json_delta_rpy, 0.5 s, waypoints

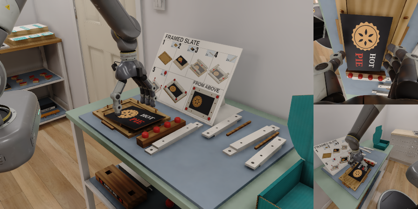R 462 328 84, 0 -11 -99, 89 45 -5, 117, tips 0 -72 176, 30 69 178, 0 69 178, -30 69 178. Base. Camera 298 -665 563, 22 87 -43, 96 -27 -4

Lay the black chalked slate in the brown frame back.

{"arm": {"position": {"x": -0.4, "y": 0.7, "z": -24.7}, "rotation": {"roll": -0.1, "pitch": -0.1, "yaw": 0.0}, "grip": 0.78, "thumb": {"thumb_x": 0.0, "thumb_y": -0.4, "thumb_z": -0.1}, "index": {"index_x": 0.0, "index_y": 0.4, "index_z": -0.1}, "middle": {"middle_x": 0.0, "middle_y": 0.4, "middle_z": -0.1}, "ring": {"ring_x": 0.0, "ring_y": 0.4, "ring_z": -0.1}}, "base": {"forward": 0.1, "left": 0.0, "turn_left": 0.0}}
